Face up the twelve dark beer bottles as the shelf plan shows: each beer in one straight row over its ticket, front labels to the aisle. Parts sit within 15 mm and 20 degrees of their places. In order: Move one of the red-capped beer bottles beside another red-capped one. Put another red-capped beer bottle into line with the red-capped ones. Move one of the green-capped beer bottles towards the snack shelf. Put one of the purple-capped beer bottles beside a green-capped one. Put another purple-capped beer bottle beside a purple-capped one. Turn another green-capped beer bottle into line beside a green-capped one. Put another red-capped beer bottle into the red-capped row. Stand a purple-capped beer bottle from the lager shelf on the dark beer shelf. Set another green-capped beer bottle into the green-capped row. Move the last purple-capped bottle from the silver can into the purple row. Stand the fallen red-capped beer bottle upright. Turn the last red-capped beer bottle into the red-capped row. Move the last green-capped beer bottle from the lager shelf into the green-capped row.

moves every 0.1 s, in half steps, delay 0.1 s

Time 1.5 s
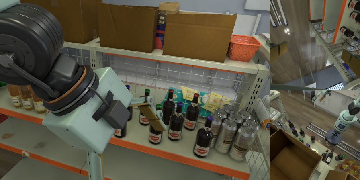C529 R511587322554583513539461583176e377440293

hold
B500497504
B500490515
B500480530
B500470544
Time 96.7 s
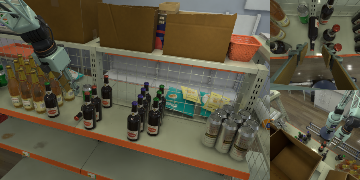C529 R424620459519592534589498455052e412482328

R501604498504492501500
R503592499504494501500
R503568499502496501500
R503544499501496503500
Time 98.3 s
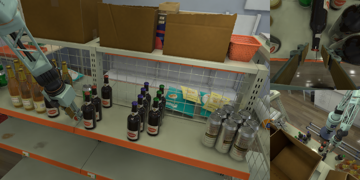C529 R424662460516592537592500461046e412493354

R499510502500500500460
R500504500500500500467
hold
hold
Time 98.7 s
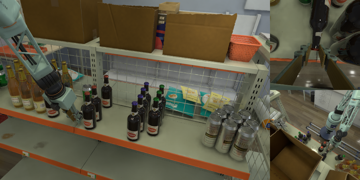C529 R424665460516592537592499462028e412495356

hold
hold
R501488503
R501472503
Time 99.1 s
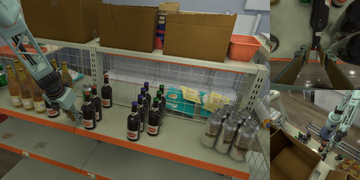C529 R424665460516592537593499462028e412495356

R501446503
R500424500
R497406495500500500500
R497396491
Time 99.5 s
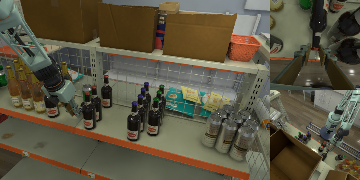C529 R424653460515592536592500462029e413491350

R498396493497500501500
R501398503
R508408521
R517418545500500500500
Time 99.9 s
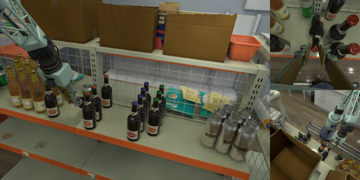C529 R424630461514593534592500462029e413485334

R527438567
R534458584500500500500
R538474592500500500500
R538484594
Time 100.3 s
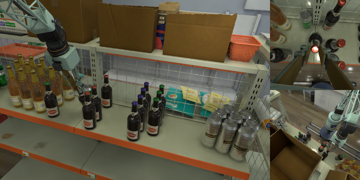C529 R430620476513594531592500462029e416488343

R536494587503500499500
R531502575
R523508555
R516510536
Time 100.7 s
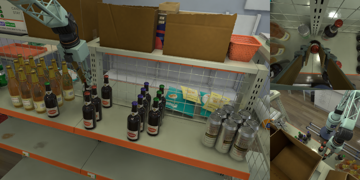C529 R436618491513594531593500462028e419494355

R507508517
hold
hold
hold
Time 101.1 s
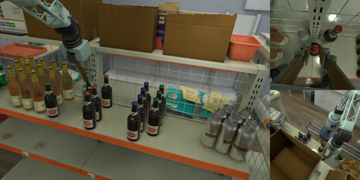C529 R437619493514594532592500462028e419495356

R502508501500500500523
hold
hold
R501504498
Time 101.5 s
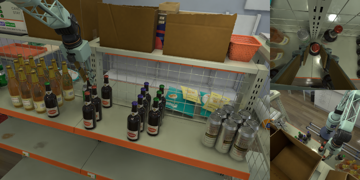C529 R437619493514594532593500462044e419495357

hold
hold
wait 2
R500484500500494500500
R500466500500486500500
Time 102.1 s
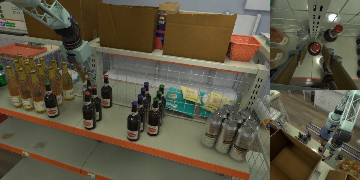C529 R437620493514594532593500462051e419495356

R500450500500476500500
R499446502500466500500
R499454504499456502500
R499466502497450501500
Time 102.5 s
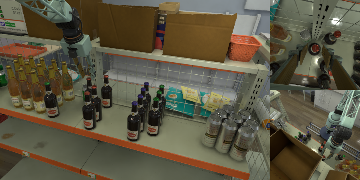C529 R437610493508594535598499481051e421493352

R503482503499448502500
R499488502499446502500
R502492501499446502500
R499496504499446502500
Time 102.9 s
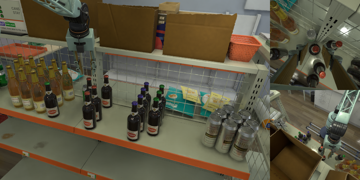C529 R437606493496594534599499514051e425493352

R501500503499446502500
R501502503499446502500
R501502503499452502500
R499504502499462502500
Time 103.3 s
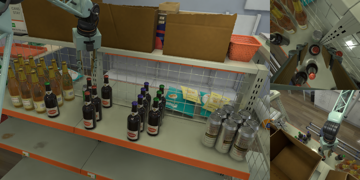C529 R437605494484594530587499550051e429496356

R498506499499472502500
R500508500502480501500
R502506501502488501500
hold
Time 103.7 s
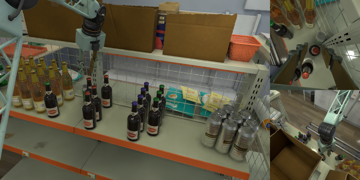C529 R437606494477594526572499569051e433498360

hold
hold
R501522503
R503542505
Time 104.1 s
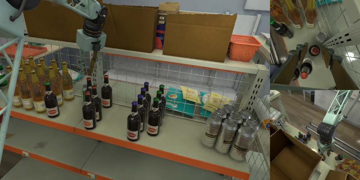C529 R437606494476594525572499570051e433498360

R505558506
R505554504
R504542501500500500500
R501532503500500500460
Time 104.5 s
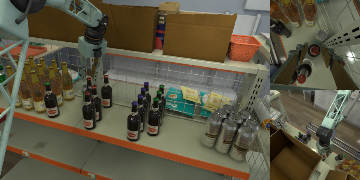C529 R438617495476594525572500570051e434501364

R500518500500502500460
R498508499500502500460
R498502499500500500461
R500500500
